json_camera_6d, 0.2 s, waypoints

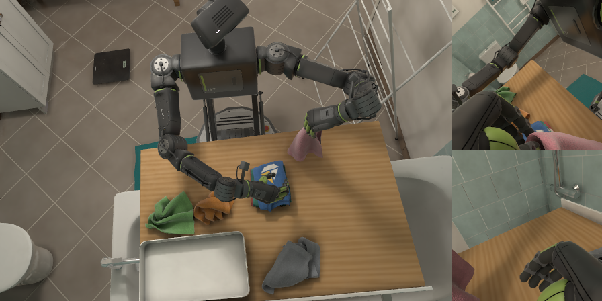R 190 102 1254, 53 -34 77, 79 53 -31, 35, tips 15 22 124, 21 71 126, 4 72 126, -13 73 122, -28 75 109. L 296 -81 1183, 1 36 93, 100 4 -2, 0, tips 18 -41 124, 20 -58 125, 2 -50 127, -13 -48 122, -27 -49 110. Base. Camera 2248, -11 -37 -92
{"right": {"position": [0.190, 0.102, 1.254], "rotation": [0.307, -0.775, -0.553, 0.788, 0.533, -0.309], "gripper": 0.035, "thumb": [0.015, 0.022, 0.124], "index": [0.021, 0.071, 0.126], "middle": [0.004, 0.072, 0.126], "ring": [-0.013, 0.073, 0.122], "little": [-0.028, 0.075, 0.109]}, "left": {"position": [0.296, -0.081, 1.183], "rotation": [0.047, -0.931, 0.361, 0.999, 0.041, -0.025], "gripper": 0.000, "thumb": [0.018, -0.041, 0.124], "index": [0.020, -0.058, 0.125], "middle": [0.002, -0.050, 0.127], "ring": [-0.013, -0.048, 0.122], "little": [-0.027, -0.049, 0.110]}, "base": [0.000, 0.000, 0.000]}

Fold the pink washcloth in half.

{"right": {"position": [0.190, 0.102, 1.254], "rotation": [0.307, -0.775, -0.553, 0.788, 0.533, -0.309], "gripper": 0.034, "thumb": [0.015, 0.022, 0.125], "index": [0.021, 0.071, 0.125], "middle": [0.004, 0.073, 0.126], "ring": [-0.013, 0.073, 0.122], "little": [-0.028, 0.075, 0.109]}, "left": {"position": [0.296, -0.081, 1.183], "rotation": [0.047, -0.932, 0.360, 0.999, 0.040, -0.024], "gripper": 0.000, "thumb": [0.021, -0.076, 0.104], "index": [0.020, -0.041, 0.117], "middle": [0.005, -0.036, 0.119], "ring": [-0.013, -0.048, 0.122], "little": [-0.027, -0.049, 0.110]}, "base": [0.000, 0.000, 0.000]}
